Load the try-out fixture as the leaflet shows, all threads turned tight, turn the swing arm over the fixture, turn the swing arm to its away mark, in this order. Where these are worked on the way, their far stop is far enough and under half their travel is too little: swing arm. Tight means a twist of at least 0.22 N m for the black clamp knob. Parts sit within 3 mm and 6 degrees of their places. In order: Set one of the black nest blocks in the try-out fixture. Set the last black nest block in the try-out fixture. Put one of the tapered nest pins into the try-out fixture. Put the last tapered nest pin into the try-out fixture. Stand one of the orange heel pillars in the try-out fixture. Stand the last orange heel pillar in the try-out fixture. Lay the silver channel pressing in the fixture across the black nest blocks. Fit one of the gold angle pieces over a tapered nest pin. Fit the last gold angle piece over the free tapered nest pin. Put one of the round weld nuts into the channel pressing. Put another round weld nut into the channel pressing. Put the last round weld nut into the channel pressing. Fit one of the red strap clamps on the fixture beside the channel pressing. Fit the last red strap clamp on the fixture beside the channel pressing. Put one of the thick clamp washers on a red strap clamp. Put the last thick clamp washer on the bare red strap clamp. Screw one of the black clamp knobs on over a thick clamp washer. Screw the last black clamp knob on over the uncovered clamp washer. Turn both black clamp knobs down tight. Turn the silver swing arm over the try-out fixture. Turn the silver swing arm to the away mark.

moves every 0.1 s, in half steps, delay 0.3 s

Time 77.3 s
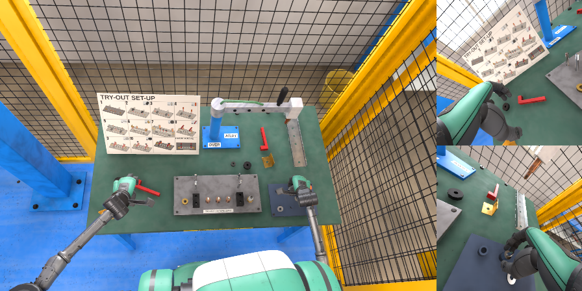C564 R608822356498600501518499598019t515530625i524564626m507563625r490541566l479539559e623785248 L446791333501600500506500400068t515494624i524412625m506411625r490460566l478461560e406719237

Rt501509497i499497498m499495498r500500497l500501498
Ri499496498l501500497
Rt501509497i499495498m500494498r500500497l501501497
Rr500500497l501501497
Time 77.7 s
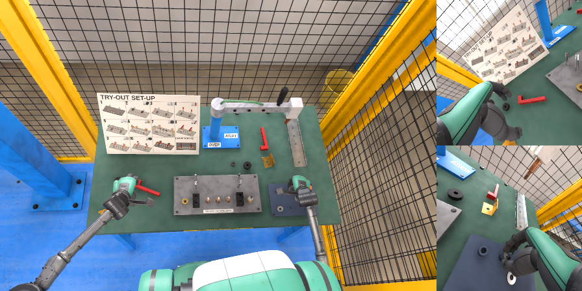C564 R608822356498600501518499598014t515533625i524562626m506561625r490541565l479539559e623785248 L446791333501600500506500400068t515494624i524412625m506411625r490460566l478461560e406719237

Rm500495498r500500497
Ri499495499r500500497l500500498
Rr500500497l500500498
R500498500
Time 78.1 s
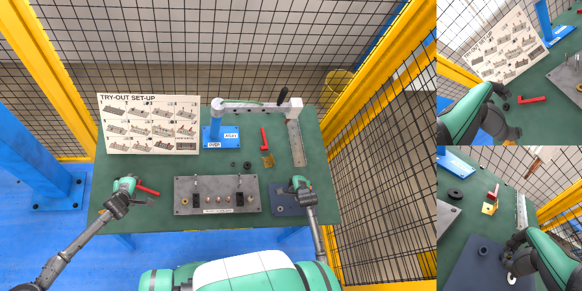C564 R608822356498600501518499598013t515533624i524561625m506560625r490541561l479540555e623785248 L446791333501600500506500400068t515494624i524412625m506411625r490460566l478461560e406719237

R497474500r500501497l500501498
R491450498
R464450491501496498500
R432460486501494498500t501510497i499494498r499501499l500501499
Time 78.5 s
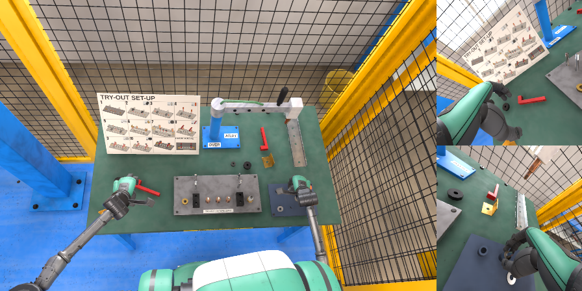C564 R608821356498600501518500598013t515533624i524561626m506560625r490541559l479540553e623785248 L446791333501600500506500400068t515494624i524412625m506411625r490460566l478461560e406719237

R403468480500492500500t501511497m500494498
R387472477502492501500t501512497i499493498r499501499
R381474478500492503500t501513497r500501499e465512518
R381476478499492504500t501513496e460512527
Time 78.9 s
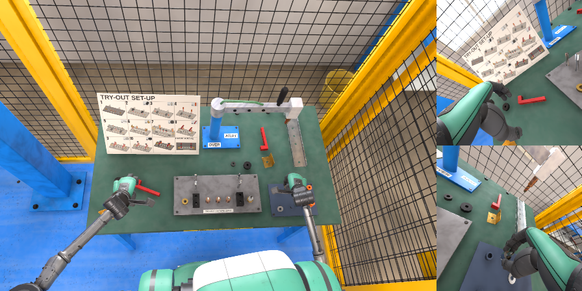C564 R598811353499600502515498599013t515533624i524561625m506560625r490542557l478542551e622786249 L446791333501600500506500400068t515494624i524412625m506411625r490460566l478461560e406719237

R381480478497490503500m500494497
R378482478497490503500
R377484480497488503500
R379490481497484503500e448504535
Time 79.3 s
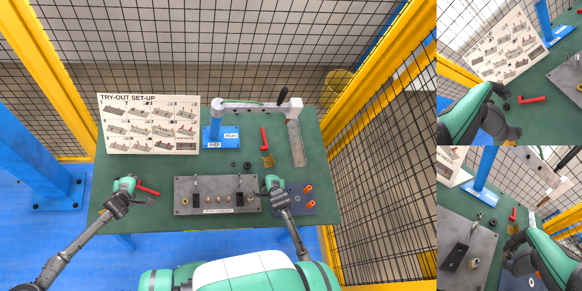C564 R569804347497600502508498600012t515533624i524561626m506560626r490543556l478542551e611790254 L446791333501600500506500400068t515494624i524412625m506411625r490460566l478461560e406719237

R377494483499480502500e468494549
R376498484499476502500e481486564
R378506486499474502500e485478575
R378512486499474502500e486470584
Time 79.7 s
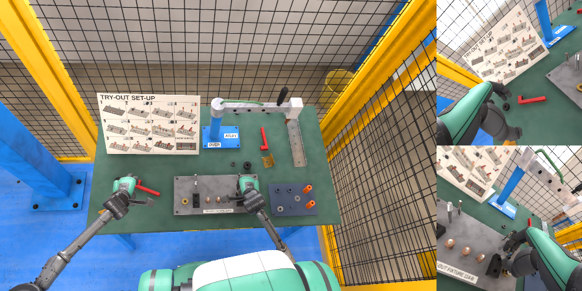C564 R545801343496600500498500600012t515533624i524561626m507560625r490543556l478542551e602791259 L446791333501600500506500400068t515494624i524412625m506411625r490460566l478461560e406719237

R378516488500474500500e473464581
R380522490500476500500e449474556
R385528492500480500500
R397534491502486501500
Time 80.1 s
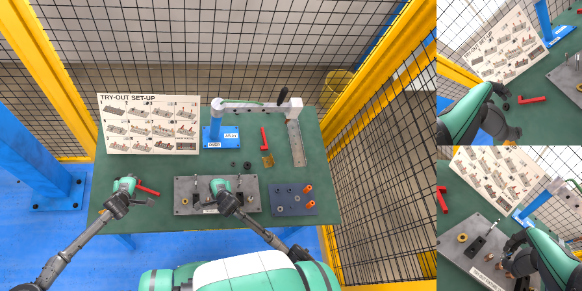C564 R515803338498600499477500597012t515533624i524561626m507560625r490543556l478542551e595784279 L446791333501600500506500400068t515494624i524412625m506411625r490460566l478461560e406719237

R430538494502492501500
R463540498
R487528500
R497514500
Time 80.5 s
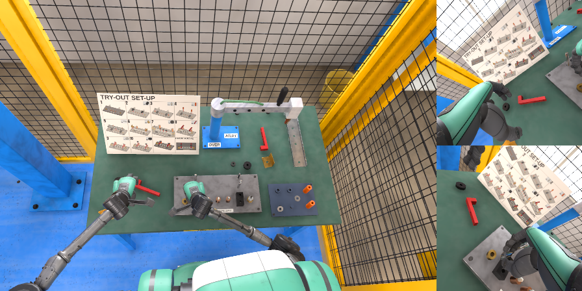C564 R495809336499600500467500594012t515533624i524561626m507560625r490543556l478542551e584782283 L446791333501600500506500400068t515494624i524412625m506411625r490460566l478461560e406719237

Rt501510497
Rt501508498i499494498m500495498
hold
hold
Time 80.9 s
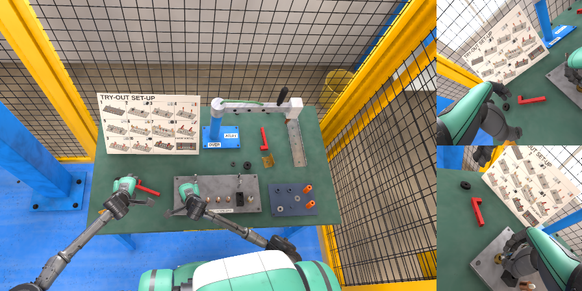C564 R492813337499600500466500594012t515533624i524561626m507560625r490543556l478542551e580782282 L446791333501600500506500400068t515494624i524412625m506411625r490460566l478461560e406719237

Ri499495498
hold
hold
R502506501
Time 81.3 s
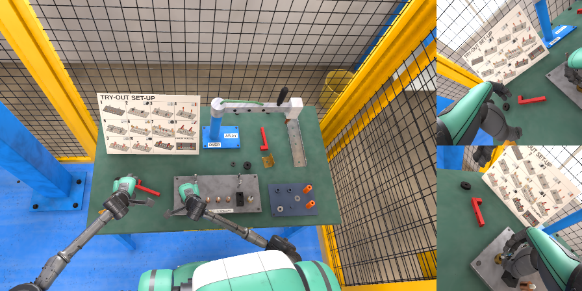C564 R492813337499600500466500594013t515532625i524560625m507560625r490543556l478542551e580783282 L446791333501600500506500400068t515494624i524412625m506411625r490460566l478461560e406719237

R502510501500500497500
R500512500
R500512500
R500512500
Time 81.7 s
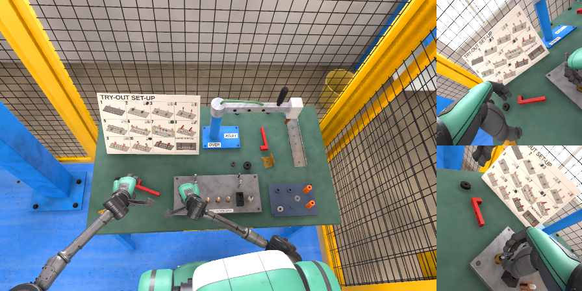C564 R492814337499600500466500594013t515532625i524560625m507560625r490543556l478542551e580783282 L446791333501600500506500400068t515494624i524412625m506411625r490460566l478461560e406719237

R500512500
R500508500
R500506500
hold
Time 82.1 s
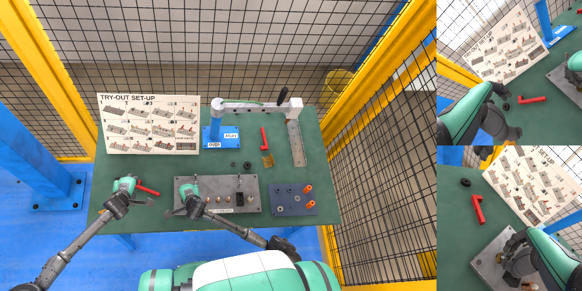C564 R492816337500600500467500594013t515532625i524560625m507560625r490543556l478542551e580783281 L446791333501600500506500400068t515494624i524412625m506411625r490460566l478461560e406719237

hold
hold
R500508500
R500514500t501507498i499497499m499497499
R501512498t500503500i500499500m500499500
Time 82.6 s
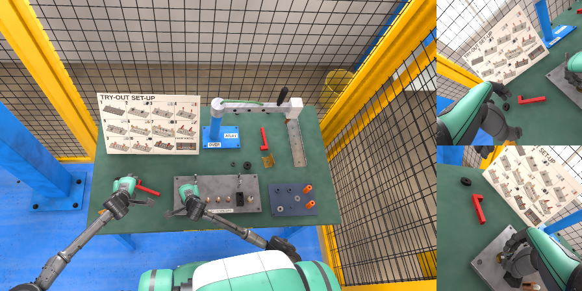C564 R492817337500600500466500594013t515532625i524560625m507560625r490543556l478542551e580783281 L446791333501600500506500400068t515494624i524412625m506411625r490460566l478461560e406719237

Rt500499500i500501500m500501500
R500502500t500498500i500501500
Rt500498500i500502500m500502500
Rt500498500i500502500m500503500
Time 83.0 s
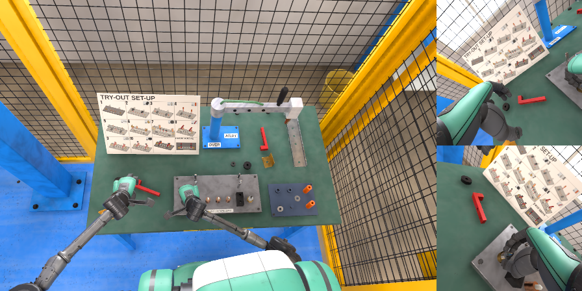C564 R492819337500600500466500594014t515532625i524561625m506560625r490543556l478542551e580783281 L446791333501600500506500400068t515494624i524412625m506411625r490460566l478461560e406719237

Rt500497500i500503500m500504500
Ri500502500r500499502l500499502
Rm500502500r500499504l501498503
Rr500497505l501498506
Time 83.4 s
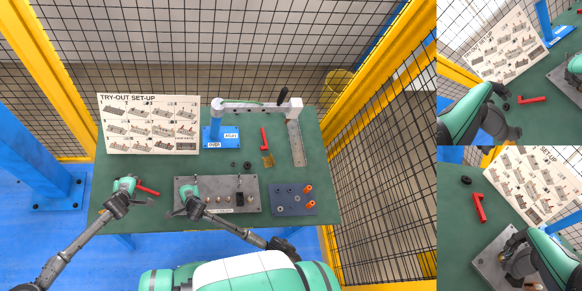C564 R492819337500600500466500594019t515530625i524564625m507563625r490543556l478542551e580783281 L446791333501600500506500400068t515494624i524412625m506411625r490460566l478461560e406719237

Rr500499506l500500504
Rr500500504l500500503
Rr500500504l500500502
Ri500501500r500500502
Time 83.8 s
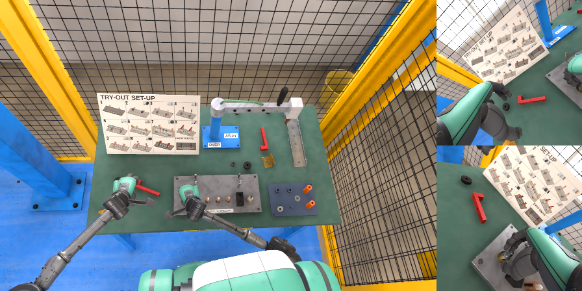C564 R492819337500600500466500594023t515528625i524565625m507565625r490541560l479540554e580783281 L446791333501600500506500400068t515494624i524412625m506411625r490460566l478461560e406719237

Rr500500502l500500501
R500496500t500498500i500502500m500502500r500500501l500500501
R500470500
R504442501i500502500
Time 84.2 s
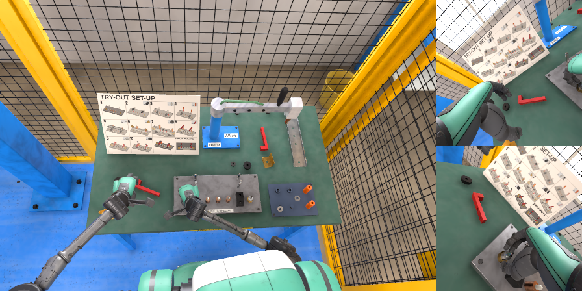C564 R492819337500600500466500594023t515527625i524566625m507566625r490540565l478540558e580783281 L446791333501600500506500400068t515494624i524412625m506411625r490460566l478461560e406719237

R522442502t501495500i500505500m500505500l501499501e515490517
R546456504e535496513
R585468507e566504502
R616476507e593506490
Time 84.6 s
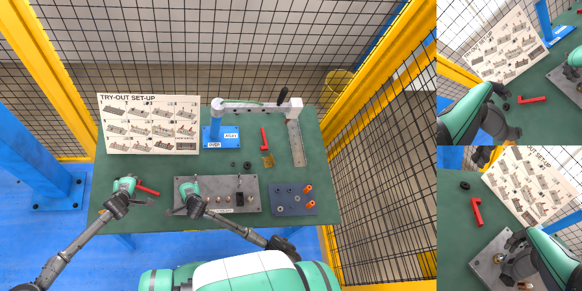C564 R493810337499600500466500594027t514526625i524568625m507568625r490540566l478540559e580782282 L446791333501600500506500400068t515494624i524412625m506411625r490460566l478461560e406719237

R630482508497500500500e604500484
R633488508e607492476
R633490508498498499500
R632492509
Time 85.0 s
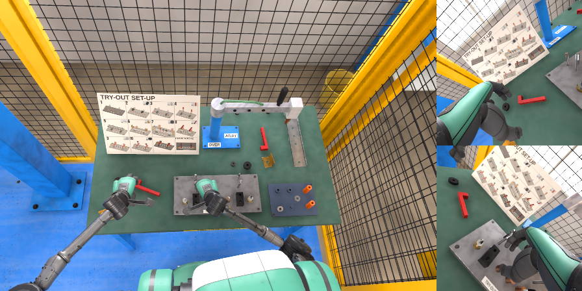C564 R513803338499600500466500594036t515521625i524572625m507572625r490540566l479539560e594783282 L446791333501600500506500400068t515494624i524412625m506411625r490460566l478461560e406719237

R630496511500498500500
R632498512500496500500
R632500515500496500500
R631500516500494500500
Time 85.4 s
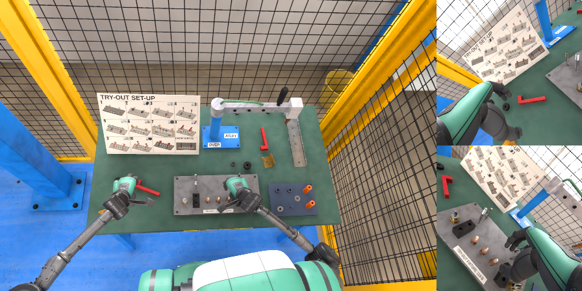C564 R545801341499600499465500594036t515521625i524572625m507572625r490540566l479539560e624778273 L446791333501600500506500400068t515494624i524412625m506411625r490460566l478461560e406719237

R630502518498494499500
R629502522498492499500
R630504524500490500500
R630506524500490500500
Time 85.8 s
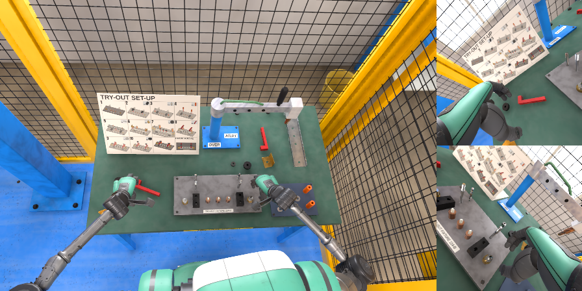C564 R570801344499600499462500592036t515521625i524572625m507572625r490540566l479539560e640769265 L446791333501600500506500400068t515494624i524412625m506411625r490460566l478461560e406719237

R628510524501488498500
R628514524501486498500
R623520523500486500500
R613526520502486501500
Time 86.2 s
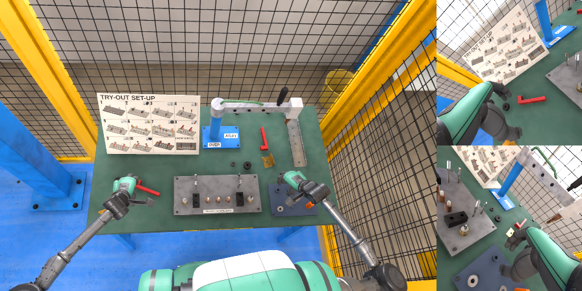C564 R602802350499600499454500589036t515521625i524572625m507572625r490540566l479539560e656748256 L446791333501600500506500400068t515494624i524412625m506411625r490460566l478461560e406719237

R581534514502488501500
R546536507501492498500
R519526502
R504512501
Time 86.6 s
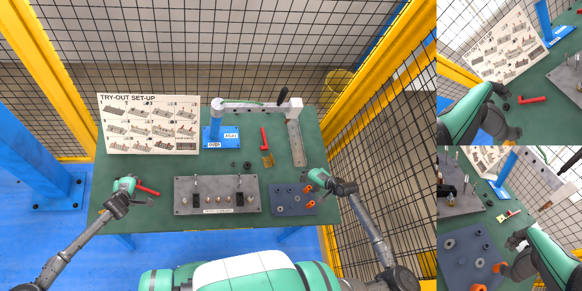C564 R625807355498600500445499584036t515521625i524572625m507572625r490540566l479539560e657745255 L446791333501600500506500400068t515494624i524412625m506411625r490460566l478461560e406719237

R502504501
hold
hold
hold
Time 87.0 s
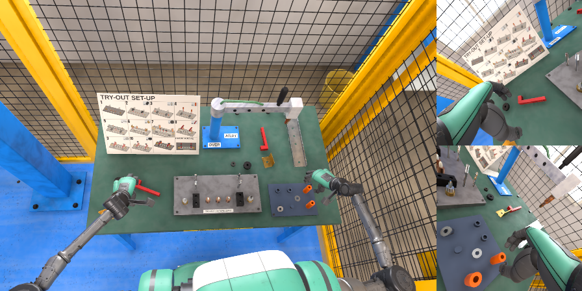C564 R628810355499600500444499583036t515521625i524572625m507572625r490540566l479539560e657747255 L446791333501600500506500400068t515494624i524412625m506411625r490460566l478461560e406719237

R498522499500498500500
R497542497t500504500i500497500m500497500
R497540497t500507499i499498500m500498499
R498528499t500503500m500498500
Ri500499500m500499500
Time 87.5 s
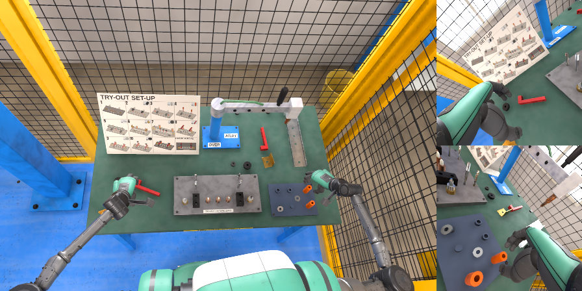C564 R628813355499600500443499582036t515521625i524572625m507572625r490540566l479539560e656748255 L446791333501600500506500400068t515494624i524412625m506411625r490460566l478461560e406719237

R500506500
hold
Rt500506500i500495500m500495500
Ri500490500m500489500
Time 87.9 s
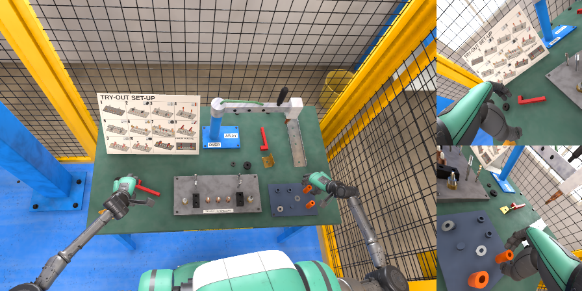C564 R627818355499600500443499582029t515525625i524569625m507569625r490540566l479539560e655752255 L446791333501600500506500400068t515494624i524412625m506411625r490460566l478461560e406719237

Rt500506500i500495500m500495500
Rt500505500i500494500m500494500
Rt500505498i499499499m499499499
Rt500510497i499495499m499495498r500500498l500500498
Rt501515494i499493497m499493496r500500497
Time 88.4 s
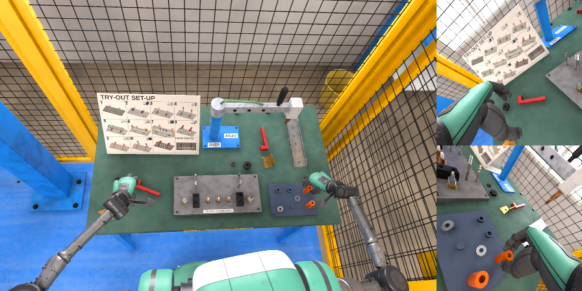C564 R627818355499600500443499582018t515530625i524562626m507563626r490540566l479539560e654752255 L446791333501600500506500400068t515494624i524412625m506411625r490460566l478461560e406719237

Rt501513496i499494498m500493497l501500497
Rt500509497i499495498m500494497r500500497
Rm500495498r500500497l501501497
hold
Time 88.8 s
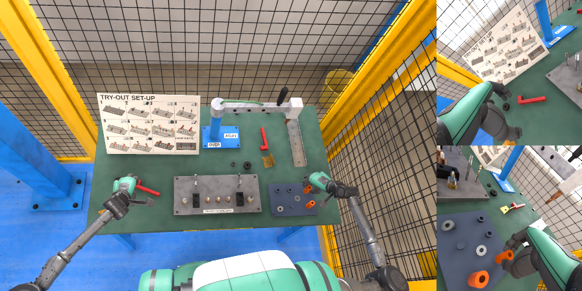C564 R627818355499600500443499582015t515532624i524561625m506562625r490540563l479539558e654752255 L446791333501600500506500400068t515494624i524412625m506411625r490460566l478461560e406719237

Ri499496499r500500497l500500498
Rl500500498
R496488502r500501497l500500498
R487464503500498500500
R462450505502494501500l500501498
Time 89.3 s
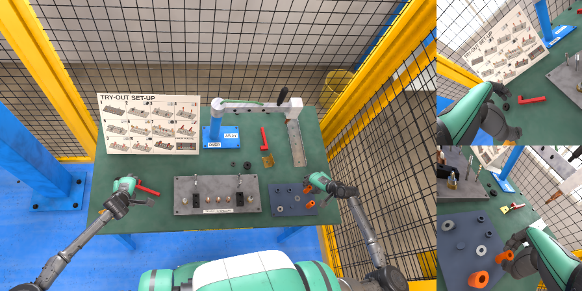C564 R627818355499600500443499582015t515531624i524561625m506562625r490540560l479540555e654752255 L446791333501600500506500400068t515494624i524412625m506411625r490460566l478461560e406719237

R426450509502490501500r499501498
R400456512502488501500
R388464514502490501500
R383470513502494501500r500502499l500501499
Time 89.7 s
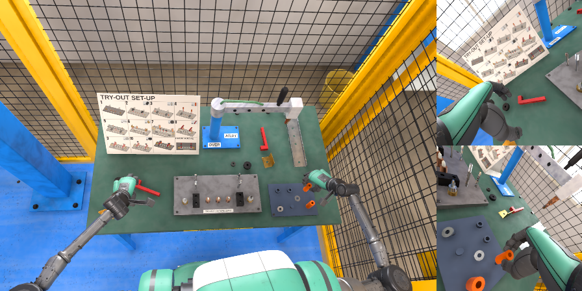C564 R623811356498600501442498581015t515531624i524561625m506562625r490541558l479540552e656749256 L446791333501600500506500400068t515494624i524412625m506411625r490460566l478461560e406719237

R382474515502496501500
R382474515502496501500
R382474515500494500500
R382474515500492500500t500510497
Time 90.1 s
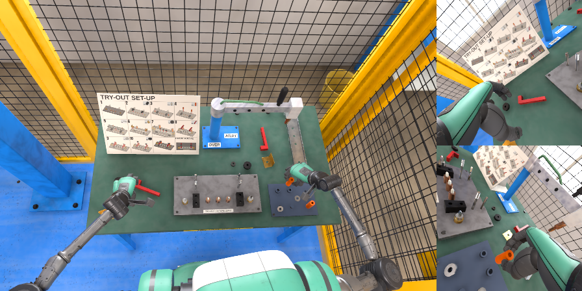C564 R600802358498600502436498577015t515531624i524561625m506562625r490542556l478541551e651754262 L446791333501600500506500400068t515494624i524412625m506411625r490460566l478461560e406719237

R382472518500490500500
R388474517500488500500i499495498
R396480516500486500500t500511497m500494498
R419494511499486502500t500513496i499494498m500493497
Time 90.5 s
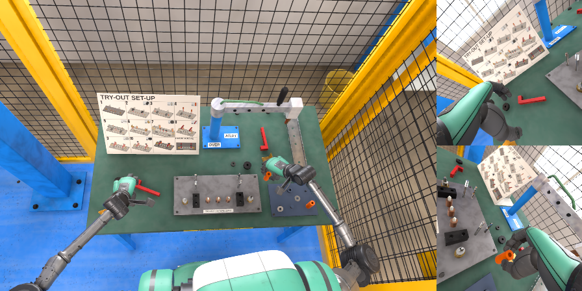C564 R571795361499600502432498573015t515532624i524561625m506562625r490543556l478542550e637764278 L446791333501600500506500400068t515494624i524412625m506411625r490460566l478461560e406719237

R451514506499490502500t500514496i499493498
R477524502500494500500t500512497i499495499
R493516499t500509498i499496499m500495498
R500506500
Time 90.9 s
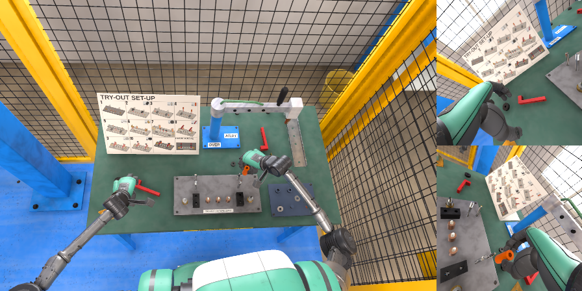C564 R551792364499600501425499566015t515532624i523561625m506562625r490543556l478542550e625767288 L446791333501600500506500400068t515494624i524412625m506411625r490460566l478461560e406719238

hold
hold
hold
R500506500
